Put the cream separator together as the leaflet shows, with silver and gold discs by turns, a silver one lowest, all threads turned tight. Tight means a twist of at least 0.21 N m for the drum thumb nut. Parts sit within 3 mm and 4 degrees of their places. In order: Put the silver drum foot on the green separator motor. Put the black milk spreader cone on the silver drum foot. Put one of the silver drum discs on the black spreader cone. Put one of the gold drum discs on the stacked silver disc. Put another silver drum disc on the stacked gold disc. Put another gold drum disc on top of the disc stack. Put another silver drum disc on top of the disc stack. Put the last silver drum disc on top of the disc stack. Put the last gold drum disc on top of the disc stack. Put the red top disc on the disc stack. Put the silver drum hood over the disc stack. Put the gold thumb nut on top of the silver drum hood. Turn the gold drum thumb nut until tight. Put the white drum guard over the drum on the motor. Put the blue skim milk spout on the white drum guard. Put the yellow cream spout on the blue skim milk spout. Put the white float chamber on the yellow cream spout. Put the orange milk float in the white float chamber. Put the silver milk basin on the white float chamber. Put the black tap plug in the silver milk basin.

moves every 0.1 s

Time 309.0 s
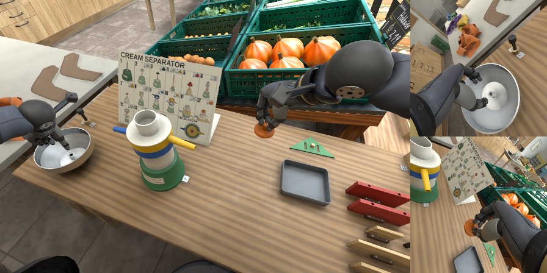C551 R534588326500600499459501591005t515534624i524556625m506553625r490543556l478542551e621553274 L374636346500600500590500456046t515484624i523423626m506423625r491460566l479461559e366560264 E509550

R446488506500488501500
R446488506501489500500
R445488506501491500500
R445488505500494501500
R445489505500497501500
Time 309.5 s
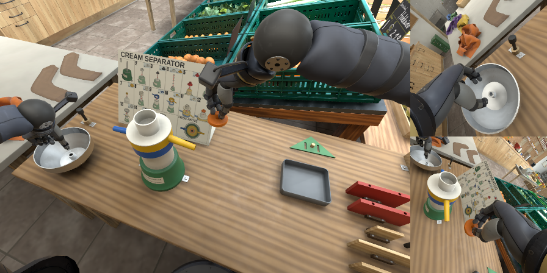C551 R504582329500600499445501584005t515534624i524556625m506553625r490543556l478542551e599549293 L374635346500600500590500456046t515484624i523423626m506423625r491460566l479461559e366560264 E509550

R445489505e451486523
R445490504e450485519
R445491503t501509497
R445493503t501510497i499494498m500496498
R446494504t501511497e447491508
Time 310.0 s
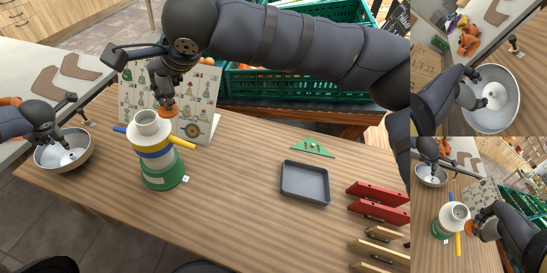C551 R474578332500600499445501583005t515534624i524556625m506553625r490543556l478542551e571543303 L374636346500600500590500456046t515484624i523423626m506423625r491460566l479461559e366560264 E509550

R453498503e456484502
R464502501e468478497
R481504500e484482496
R494504500e495492498
R501503501t501508498e500496499
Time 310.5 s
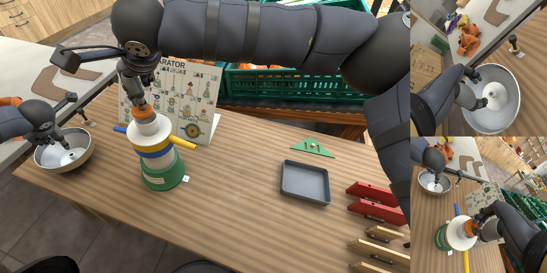C551 R461579332500600499445500584005t515534624i524556625m507553625r490543556l478542551e556535303 L374636346500600500590500456046t515484624i523423626m506423625r491460566l479461559e366560264 E509550

Rt501507498i499495498m499497498e501499500
hold
hold
hold
hold
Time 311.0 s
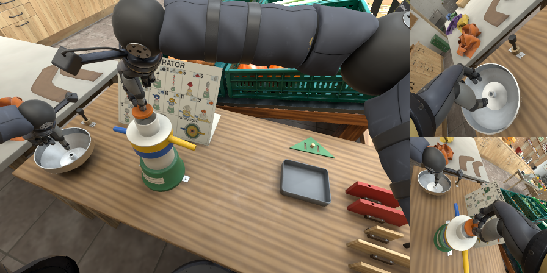C551 R461579333500600500445500583004t515534624i524556625m506552624r490543556l478542551e556535303 L374636346500600500590500456046t515484624i523423626m506423625r491460566l479461559e366560264 E509550

hold
hold
R501502499m500499500 L500507500t500495500i500506500m500505500
R502504499 L500517500
R502508499 L501530500t500495500i500506500m500505500
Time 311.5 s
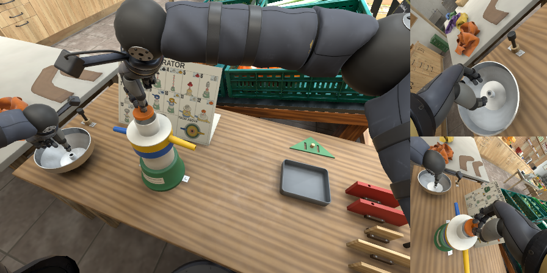C551 R462580332500600500445500583004t515535624i524556625m506552624r490543556l478542551e556535303 L374641346500600500590500456037t515480624i523428626m506427625r491460566l479461559e366561265 E509550

R502511500 L501538500t500496500i500506500m500505500
R501514500 L500534500t500496500i500506500m500505500
R500515500 L500522500t500496500i500506500m500505500
R500514499 L500510499t500496500i500506500m500505500
R500512499 L501503499t500496500i500506500m500505500
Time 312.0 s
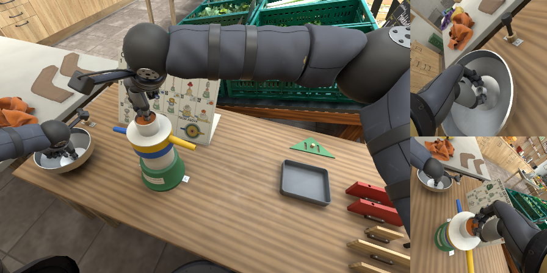C551 R462588332500600500445500583004t515535624i524556625m506552624r490543556l478542551e557539303 L374654346500600500590500456023t515475624i524437626m506435625r491460566l479461559e368565270 E509550

R500509499 Lt500496500i500506500m500505500
R500506500 Lt500495500i500507500m500505500
Lt499500500m500505500
Li500501499m500505500
Ri498494498m501500500 Lm500505500
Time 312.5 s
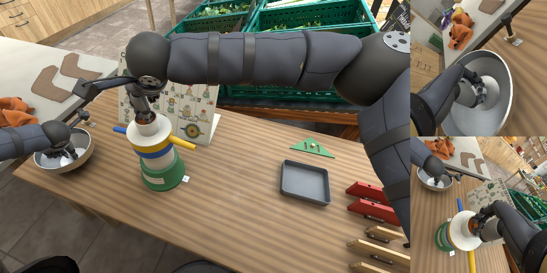C551 R462590332500600500445500583004t515535624i524556625m506552624r490543556l478542551e557541304 L374654346500600500590500456017t515474625i524442626m506442626r491460566l479461559e368565270 E509550

Lt501493498i499505498m500501499
Lt501488497i499508498m500502498r500500497l500500498
Lt501490498i499507499m500501498
Lt501490498m500503498l500500497
Lr499500497
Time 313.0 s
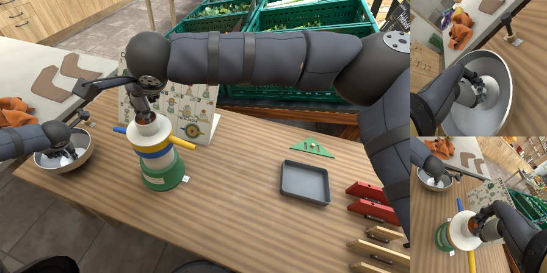C551 R462590332500600500445500583005t516535624i524556625m506552624r490543556l478542551e557541304 L374654346500600500590500456014t514472624i524444626m506441625r491460563l479461557e368565270 E509550

Ll501499498
Li498506498r500500497l501499498
hold
Lt502490498r500499497l500500498
Rt501505498i499495498 L499499500t502488497i499507497m500504498l500500498
R501499499t500502500i500498500 L500493500t503484496i498510497m500506498r500499498l500500498
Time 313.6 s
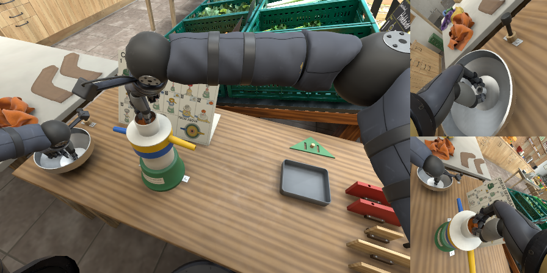C551 R462590332500600500445500583005t516534624i524556625m506552624r490543556l478542551e557541304 L374653346500600500590500456014t514472624i524444626m506442625r490459558l479460553e368565270 E509550

R501498499t500499500i500501500m500501500 L500484500500501500500t503483495r500499498l500499498
R500493499t500498500i500502500m500503500 L503470500500504500500t503482495i497511496m499507497
R502487499t500497500i500503500m500504500 L507456500500507500500t502481494i497512495m499508496r499499499
R510484496t500496500i500504500m500505500 L512448500500510500500t502479493i497514494m499509495r499499499
R521485494t500491500i499511500m500514501r500498503l501498502e521488496 L518446500500513500500t502478493
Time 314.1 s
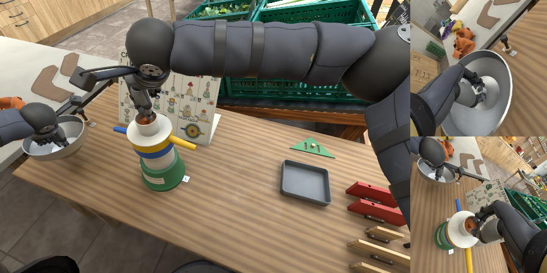C551 R465585331500600500445500583014t516530624i525561626m506558624r490543556l478542551e559539303 L378634346500600500584500445013t515471624i524444626m506442625r490457556l478459551e366561263 E509550

R536492490t500493500i499509500r500499503l500499503 L524448500500515500500m500509496
R548499486r500498507l501498506 L529450501500515500500
R554504484r500500504l500500504 L534453501500516500500
R554506482r500500504l500500502 L537456500500517500500
R553507481t499500500r500500502l500500502e552504482 L539459499500518500500
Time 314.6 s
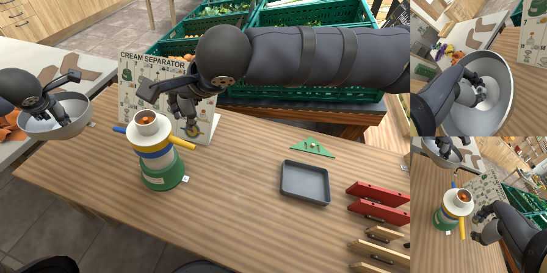C551 R490585323499600500445499584030t515524624i524569626m507569625r490541563l478540557e583538299 L395609346500600500564500423013t515471624i525444626m506442625r490457556l478459551e364557259 E509550

R551507481r500500502e550503478 L542461498500518500500
R548506482 L544464498500517500500
R543506483r500499501l501500501 L546466497500517499500
R531504488r500499501 L547468496500518499500
R519502492 L547469495500517500500
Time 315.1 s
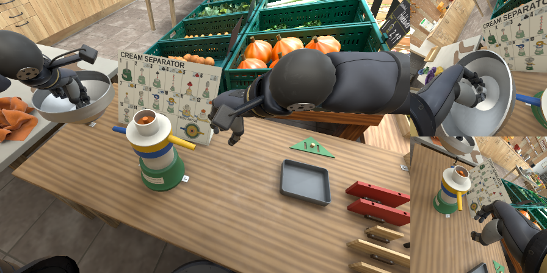C551 R511588316499600500445500584030t515524624i524569626m507569625r490540565l479540559e605541287 L419590344500600501535501406013t515471624i525444626m506442625r490457556l478459551e366556267 E509550

R508501496r500500501l500499501e507501494 L547471494500516500500e510488525
Re502498498 L547472492500515499500e512485525
L548473489500514499500e514488527
L550476487499513500500e517489531
L550479485500510500500e522486533
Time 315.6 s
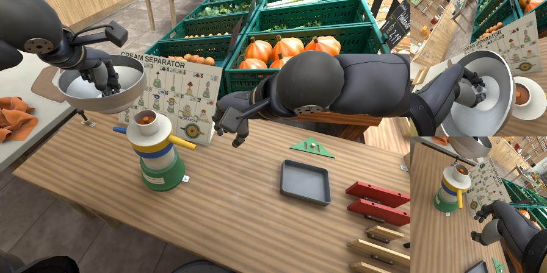C551 R513588315500600500445500583030t515524624i524569626m507569625r490540566l478539560e608541285 L445577339500600500510500400013t515471624i525444626m506442625r490457556l478459551e374550282 E509550

L549484483500506500500
L540495485
L529505488
L515510492
L505510497t504477492
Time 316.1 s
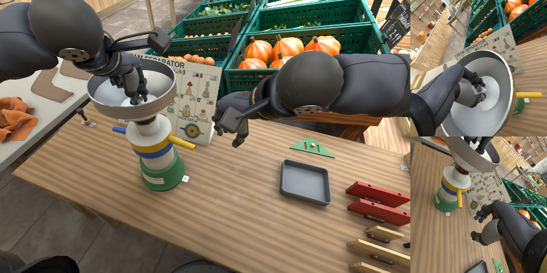C551 R513588315500600500445500583030t515524624i524569626m507569625r490540566l478539560e607541285 L461577333500600500506500400013t515471624i525444626m506442625r490457556l478459551e384547295 E509550

L501506499
hold
hold
hold
L500500499500500499500
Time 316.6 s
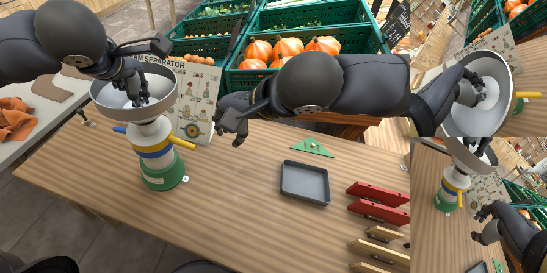C551 R513588315500600500445500583030t515524624i524569626m507569625r490540566l478539560e607541285 L461579333500600500506500400012t516470624i525444626m506442625r490457556l478459551e384548295 E509550

L499502499501500498500
L499505499502500498500
L500508498
L501510498501500499500
L501510499
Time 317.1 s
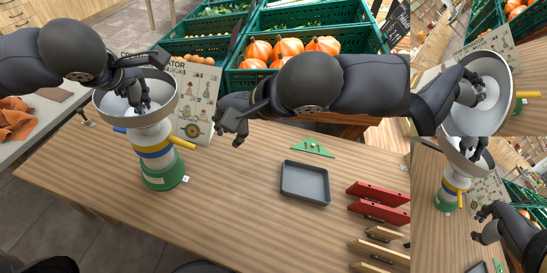C551 R513588315500600500445500583030t515524624i524569626m507569625r490540566l478539560e608541285 L461583332503600502506502400012t516470624i525444626m506442625r490457556l478459551e383550294 E509550

L500507500
L500504500
hold
Lt502478493
hold
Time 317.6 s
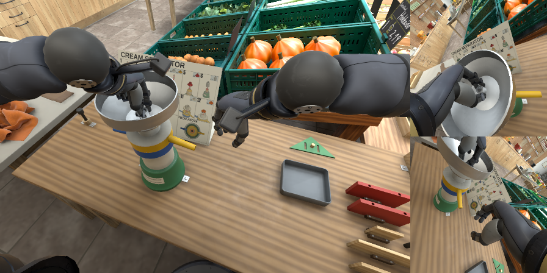C551 R513588315500600500445500583030t515524624i524569626m507569625r490540566l478539560e608541285 L461585333503600502506502400012t516471624i525444626m506442625r490457556l478459551e382551293 E509550

hold
Lt501489497i498507498m500505498
Lt501500500i500499500m500501500
Lt500501500i500499500m500499500
Lt500502500i500498500m500497500
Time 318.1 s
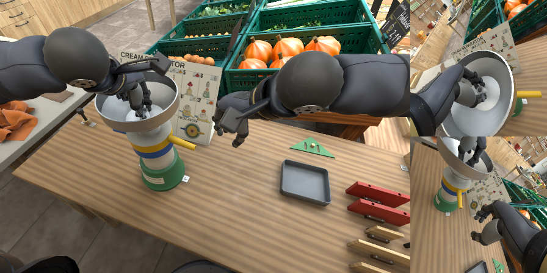C551 R513588315500600500445500583030t515524624i524569626m507569625r490540566l478539560e608541285 L461585333503600503506502400017t516473625i525442626m507441626r490457556l478459551e382551293 E509550

Lt500503499i500497499m500496499
L500498499t500507500i501489499m500491500r500501502l500501502
L500494499t500513500i499481499m500484500r500501504l500501504
L499488500i499483500m500485500l500501503
L497475501t500505500r500501506l501501505e502487499
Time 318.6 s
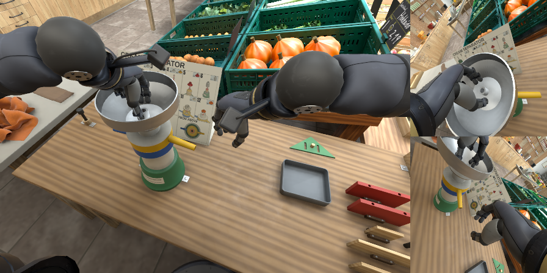C551 R513588315500600500445500583030t515524624i524569626m507569625r490540566l478539560e608541285 L461581332503600502506502400047t515485625i524423626m507424625r490459560l478460555e383550293 E509550

L494462503i499497500e500482497
L485457509500499500500r500501505l501501504
L476460515r500500502
L466472523499499501500r500500502
L460485529499499501500
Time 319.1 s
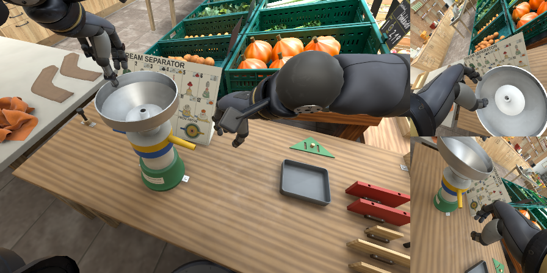C551 R513588315499600500445500583030t515524624i524569626m507569625r490540566l478539560e608541285 L449562341502600502508501400048t515485625i524422626m507422625r490460566l479461560e380544289 E509550

L457499532
L456508531500498500500
L457514530
L458517530
L459521529500499501500
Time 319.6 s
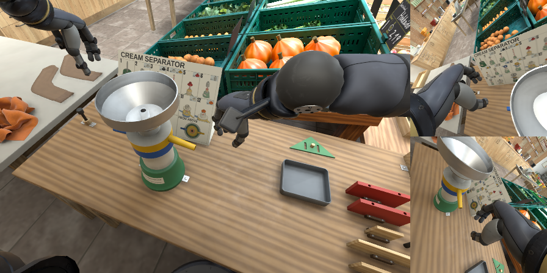C551 R513588315499600500445500583030t515524624i524569626m507569625r490540566l478539560e608541285 L426568357502600501509501400048t515485625i524422626m507422625r490460566l479461560e373550281 E509550

L460523528500498501500e494506490
L461525527e495504491
L462526526501499501500
L462528525501498501500
L462529525
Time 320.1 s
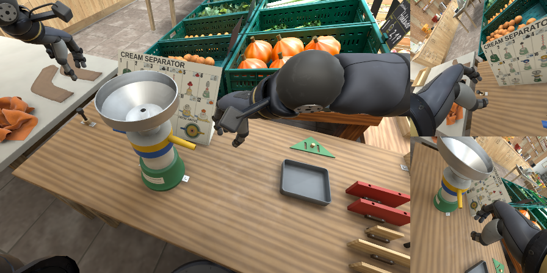C551 R513588315500600500445500583030t515524624i524569626m507569625r490540566l478539560e608541285 L405582372501600501512500401048t515485625i524422626m507422625r490460566l479461560e371553277 E509550

L463531525500499500500
L464532524500499500500
L464533523500499501500
L465534522
L467536521500499501500
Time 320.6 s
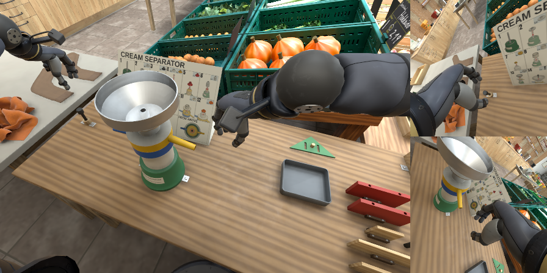C551 R513588315500600500445500584030t515524624i524569626m507569625r490540566l478539560e608541285 L384600384500600500514500401048t515485625i524422626m507422625r490460566l479461560e373557280 E509550

L468538520
L470540519501499500500
L473542517501499500500e512511517
L479542513
L486538510
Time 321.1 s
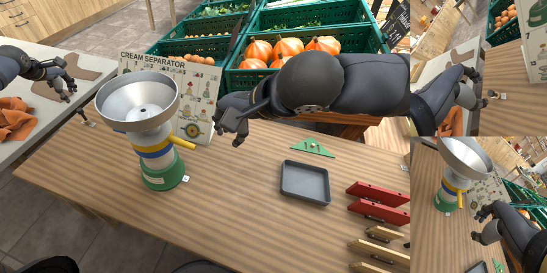C551 R513588315500600500445500584030t515524624i524569626m507569625r490540566l478539560e608541285 L370622392500600499515500401048t515485625i524422626m507422625r490460566l479461560e379564289 E509550

L493529506
L498518502
L500509500
hold
hold
hold
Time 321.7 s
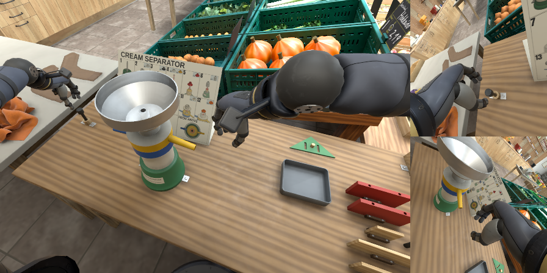C551 R513588315500600500445500583030t515524624i524569626m507569625r490540566l478539560e608541285 L369629393500600500515500401048t515485625i524422626m507422625r490460566l479461560e382568291 E509550

hold
L501504500t500495500i500504500m500504500
L502510500i500505500
L502518500t500495500i500505500m500504500
L501523500t500495500i500505500m500504500
L500521500i500505500m500504500
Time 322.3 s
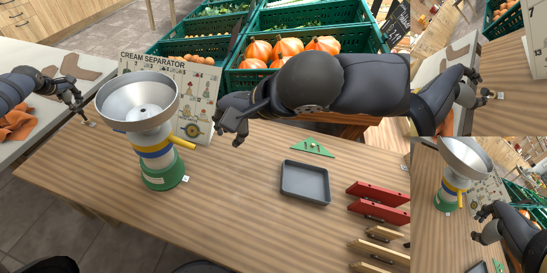C551 R513588315500600500445500583030t515524624i524569626m507569625r490540566l478539560e608541285 L369636393500600500515500401037t516479625i524428626m507427625r490460566l479461560e383571292 E509550

L500514500t499496500i500506500m500504500
L500506500t499495500i500506500m500504501
Lt500495500i500506500m500504501
Lt500495500i500506500m500505500
Lt500495500i500506500m500506500
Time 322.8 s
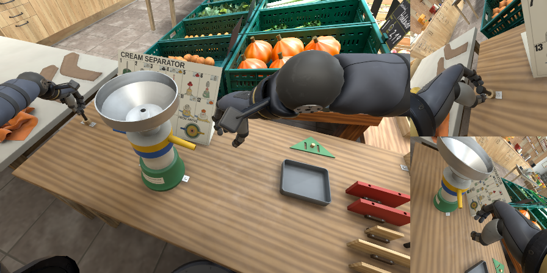C551 R513588315500600500445500583030t515524624i524569626m507569625r490540566l478539560e608541285 L369640394500600500515500401022t515472625i524437626m507433626r490460566l479461560e384573293 E509550

Lt500495500i500506500m500506500
Lt500500499i500501500m500506500
Lt500497499i500503499m500502499
Lt501485496i499507497m499505497r500500498l500500499
Lt503474492i498512496m499509495r500500497l501500497
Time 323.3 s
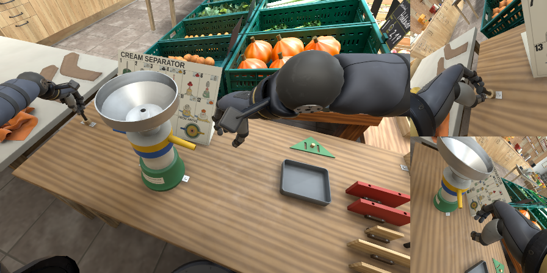C551 R513588315500600500445500583030t515524624i524569626m507569625r490540566l478539560e608541285 L369640394500600500515500401017t515471625i524441626m506438625r490460566l479461559e384573293 E509550

Lt503476492i498511496
Lr500500497l501499497
Lt502479493r500500497l501500497
Lm500510496l500500498
Lr500500497l500500498
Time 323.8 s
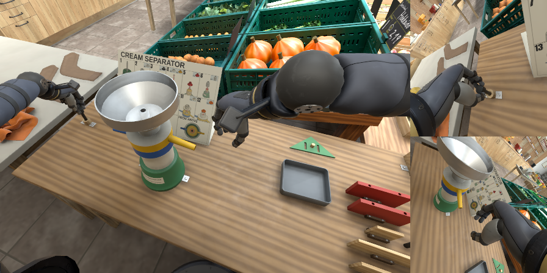C551 R513588315500600500445500583030t515524624i524569626m507569625r490540566l478539560e608541285 L369640394500600500515500401015t515469624i524441626m506438625r490460561l479461555e384573293 E509550

hold
Lr500499497l500499498
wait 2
L500493500r500499498l500499499
L500485499
L503474498
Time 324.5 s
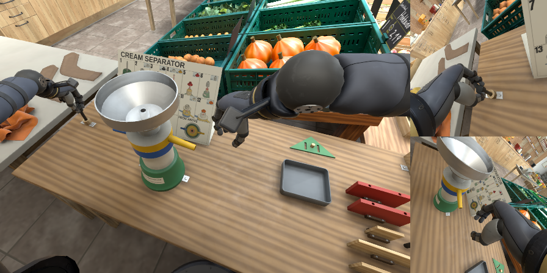C551 R513588315500600500445500583030t515524624i524569626m507569625r490540566l478539560e608541285 L369637393500600500515500401015t515469624i524441626m506438625r490458557l478459552e383571292 E509550

L507464496500501500500i497512496r500499499l500499499
L515457492500503500500e485479486
L523454488500506500500t503477492e484477482
L527454485500507499500t503476491i497513495m499511495
L528454485500507499500t503473489i497515494m499513494
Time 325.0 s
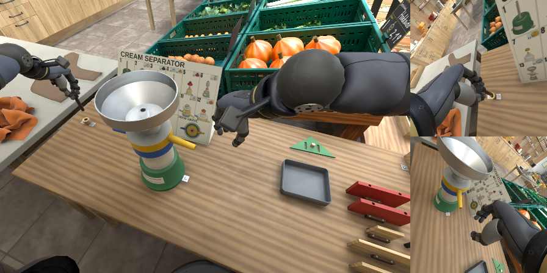C551 R513588315500600500445500583030t515524624i524569626m507569625r490540566l478539560e608540285 L378614389500600501508501400015t515469624i524440626m506438625r490457556l478458551e376561285 E509550

L529455484499508500500t504470488i497516494m499514494
L529456484499508500500t504471488
L530457484500509499500i497516493
L531457483500509499500
L532458482499509500500
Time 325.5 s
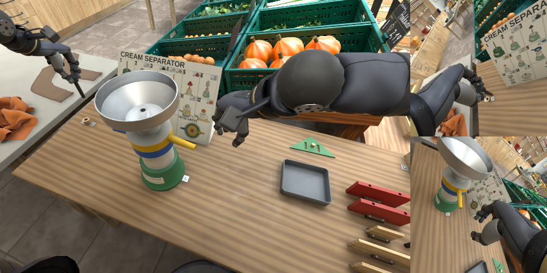C551 R513588315500600500445500583030t515524624i524569626m507569625r490540566l478539560e608540285 L394591380500600501493501400014t515469624i523440626m505439625r490457556l478458551e372556279 E509550

L532458481499509500500
L532459481500509500500
L533460480500508500500
L534462479499508500500e503488504
L534463479499508499500e504488506
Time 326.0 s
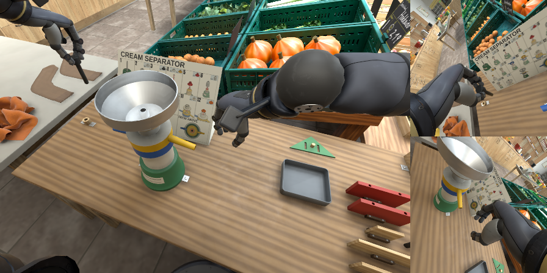C551 R513588315500600500445500583030t515524624i524569626m507569625r490540566l478539560e608541285 L411569369499600501477500403014t515469624i523440626m505439625r490457556l478458551e373551279 E509550

L535464478499508499500e504488505
L536466476500508500500t502471488
L537468474500507500500
L539470473499506500500
L539473472
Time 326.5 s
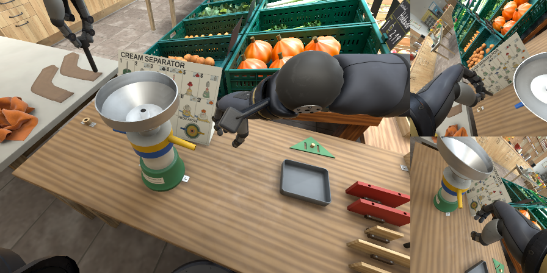C551 R513588315500600500445500583030t515524624i524569626m507569625r490540566l478539560e608541285 L431552356500600500465500406014t514469624i523440625m505438625r490457556l478458551e376545284 E509550

L541477471
L542483470
L542489468
L540502468e507491507
L537515470
